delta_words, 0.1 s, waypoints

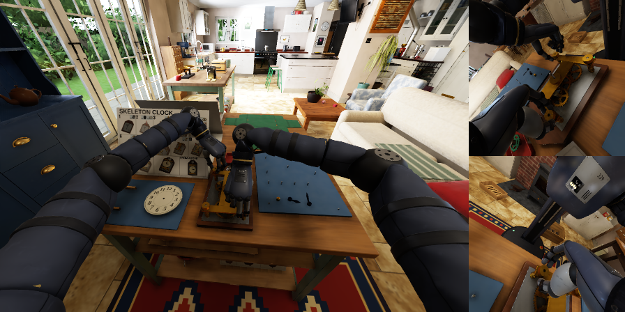R 30 422 300, 0 100 0, -16 0 -99, 28, tips 14 25 124, 24 69 125, 6 69 126, -10 40 66, -21 39 59. L -79 422 482, 1 100 0, -87 1 50, 16, tips 15 -31 124, 24 -62 125, 6 -63 125, -10 -42 56, -22 -41 51. Base. Camera 509, 0 60 80, 100 0 0

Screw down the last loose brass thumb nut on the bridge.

R right 0 tipaway 0t500500500i501500500m500500500r500500500l501500500 L right 1 up 3 tipaway 0 close 14t499484495i498508497m500508497r500501501l501501501
